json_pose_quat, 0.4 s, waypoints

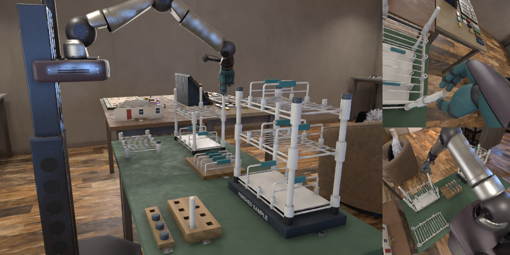R 709 67 310, 2 1 -100, 41 91 2, 20, tips 15 28 124, 24 62 125, 6 64 126, -10 42 57, -22 41 51. Base. Camera 83 -1282 481, 31 92 -23, 95 -32 -1
{"arm": {"position": [0.709, 0.067, 0.310], "rotation": [0.007, 0.208, 0.978, 0.006], "gripper": 0.020, "thumb": [0.015, 0.028, 0.124], "index": [0.024, 0.062, 0.125], "middle": [0.006, 0.064, 0.126], "ring": [-0.010, 0.042, 0.057], "little": [-0.022, 0.041, 0.051]}, "base": [0.000, 0.000, 0.000]}

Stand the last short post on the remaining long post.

{"arm": {"position": [0.673, 0.011, 0.332], "rotation": [0.007, 0.254, 0.967, 0.005], "gripper": 0.026, "thumb": [0.015, 0.026, 0.124], "index": [0.024, 0.067, 0.126], "middle": [0.007, 0.068, 0.125], "ring": [-0.010, 0.041, 0.064], "little": [-0.021, 0.039, 0.056]}}
